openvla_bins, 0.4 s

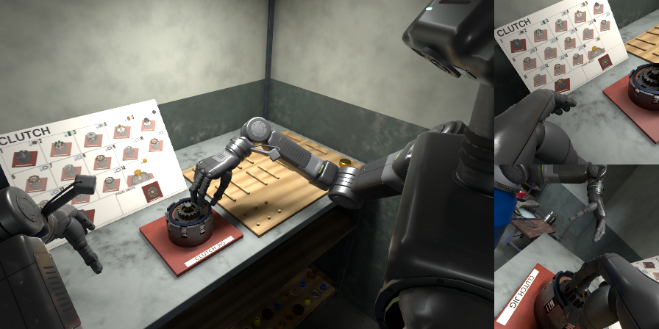R -101 95 784, -31 91 26, -69 -3 -73, 26, tips 15 26 124, 23 67 126, 6 68 125, -10 40 66, -22 39 60. L -298 156 591, 28 71 64, 52 45 -73, 96, tips 15 12 123, 21 -106 124, 4 -106 125, -13 -107 122, -28 -104 102. Base. Camera 1349, 2 -85 -52

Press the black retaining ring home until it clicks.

125 129 127 128 128 128 69 128 128 128 128 128 128 128 128 128 128 128 128 128 128 128 128 128 128 128 128 128 255 128 128 128 128 128 128 128 128 128 128 128 128 128 128 128 128 128 128
